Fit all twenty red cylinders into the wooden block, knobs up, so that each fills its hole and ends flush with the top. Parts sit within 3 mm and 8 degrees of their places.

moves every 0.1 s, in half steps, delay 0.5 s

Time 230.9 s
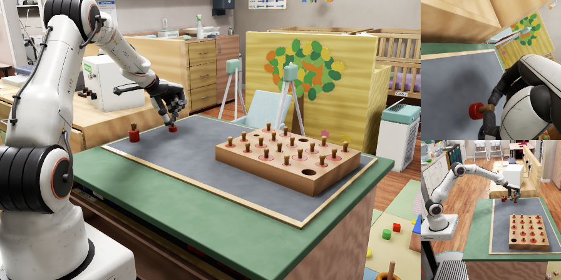C521 R469607582535594499524492597001t525549654i526580656m509562591r486558581l469559573e431505455

R590456458499524502500
R595476454500526500500
R598486453498526499500
R599494451498526499500
R601498452498526499500
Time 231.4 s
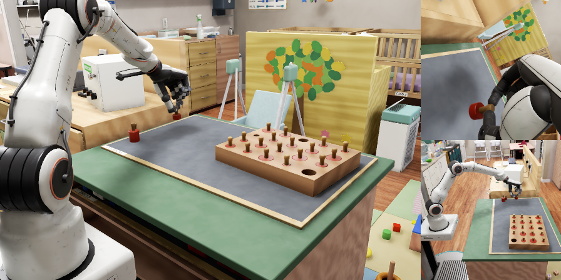C521 R475592579535594497530491595002t525549654i526580656m509564589r486560580l469560572e432501450

R599500451498528499500
R602498451499528497500
R601498452499526497500
R598498453498526499500
R601500452498528499500
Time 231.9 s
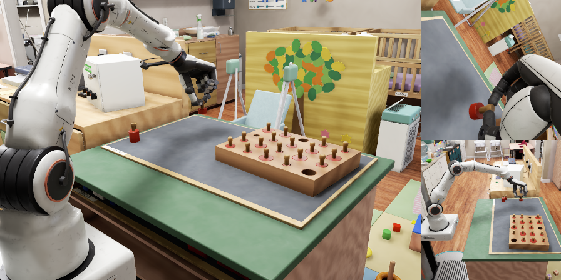C521 R501586566532594489551493586002t525549654i526580656m509564589r486561579l469560572e439499446

R601498452499526497500
R601498452499526497500
R598498453499526497500
R599500451499528497500
R598504453498526499500
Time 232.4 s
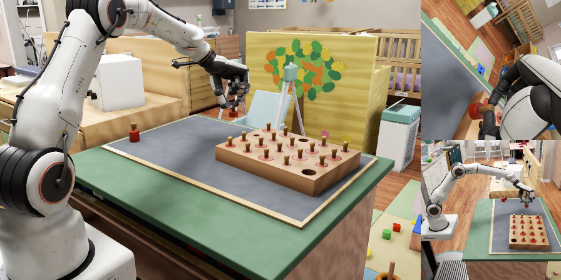C521 R528586553528594480571494570002t525549654i526580656m509564589r486561579l469560572e448503447

R600508454498526499500
R597520455499526497500
R585534459499522497500
R565540468499516497500
R535542482499510497500
